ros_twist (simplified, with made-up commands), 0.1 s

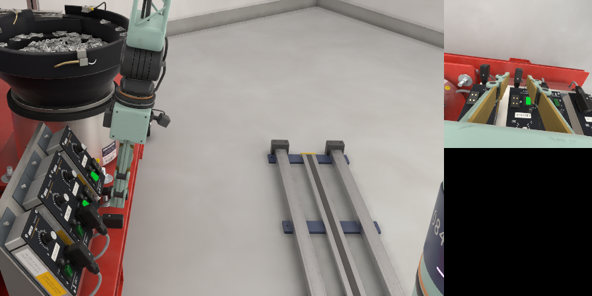R 646 -579 389, 18 6 -98, 0 100 6, 52. Base. Camera 477 590 1179, -6 -87 -49, -100 4 4

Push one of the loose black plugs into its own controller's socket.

twist: {linear: {x: 0.026, y: -0.002, z: -0.132}, angular: {x: 0.00, y: 0.00, z: 0.00}}
gripper: {position: 0.052}
cmd_vel: {linear: {x: 0.000, y: 0.000}, angular: {z: 0.00}}
